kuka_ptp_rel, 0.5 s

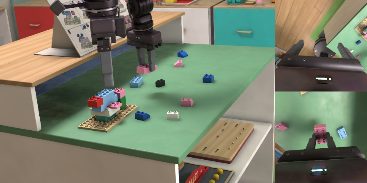R joints 99 36 -119 87 -73 5 81, 507 -250 99, -2 -12 -99, 85 -52 5, 31. L joints 125 46 -128 98 -77 22 151, 492 282 246, 0 0 -100, 26 -97 0, 110. Torso joints 716. Base. Camera 241 1167 519, 20 -92 -33, -98 -18 -8

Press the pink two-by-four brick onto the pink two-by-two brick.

R: PTP_REL {A1 0.70, A2 -19.89, A3 -1.20, A4 -13.53, A5 1.58, A6 5.77, A7 -3.40}
R: GRIP(0.9)
L: PTP_REL {A1 0.03, A2 0.06, A3 0.01, A4 0.11, A5 0.00, A6 -0.05, A7 0.06}
